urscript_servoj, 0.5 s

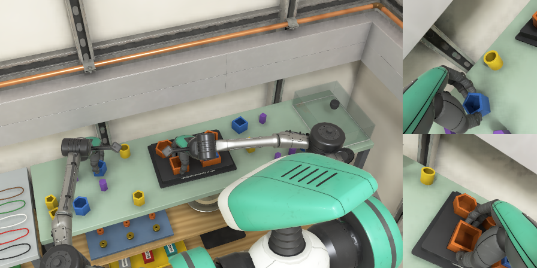R joints 104 17 -86 96 -132 80 -91, 589 81 864, 8 18 -98, 100 -7 7, 49, tips 15 13 124, 23 77 125, 6 77 125, -10 42 56, -22 42 51. L joints 93 58 -68 81 79 -63 3, 673 320 862, 0 0 -100, -95 31 0, 33, tips 15 -22 124, 24 -69 125, 6 -69 125, -10 -40 60, -21 -40 54. Torso joints 132. Base. Camera -303 346 1975, 64 -24 -73, -36 -93 0
servoj([1.8074, 0.2959, -1.4951, 1.6799, -2.3059, 1.3943, -1.5960]) # right
rq_move(126) # right
set_thumb([0.015, 0.013, 0.124]) # right
set_index([0.023, 0.077, 0.125]) # right
set_middle([0.006, 0.077, 0.125]) # right
set_ring([-0.010, 0.042, 0.056]) # right
set_little([-0.022, 0.042, 0.051]) # right
servoj([1.6304, 1.0150, -1.1909, 1.4172, 1.3841, -1.0932, 0.0592]) # left
rq_move(168) # left
set_thumb([0.015, -0.022, 0.124]) # left
set_index([0.024, -0.069, 0.125]) # left
set_middle([0.006, -0.069, 0.125]) # left
set_ring([-0.010, -0.040, 0.060]) # left
set_little([-0.021, -0.040, 0.054]) # left
set_torso([0.132])
set_base([0.000, 0.000, 0.0000])

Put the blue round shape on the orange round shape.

servoj([1.8460, 0.4780, -1.4479, 1.8206, -2.2120, 1.3955, -1.7250]) # right
rq_move(93) # right
set_thumb([0.015, 0.009, 0.125]) # right
set_index([0.023, 0.085, 0.125]) # right
set_middle([0.006, 0.085, 0.125]) # right
set_ring([-0.010, 0.040, 0.062]) # right
set_little([-0.021, 0.040, 0.057]) # right
servoj([1.7295, 0.9061, -1.2428, 1.5931, 1.2248, -1.2117, 0.4454]) # left
rq_move(209) # left
set_thumb([0.018, -0.053, 0.114]) # left
set_index([0.022, -0.054, 0.121]) # left
set_middle([0.006, -0.053, 0.120]) # left
set_ring([-0.010, -0.041, 0.057]) # left
set_little([-0.021, -0.041, 0.052]) # left
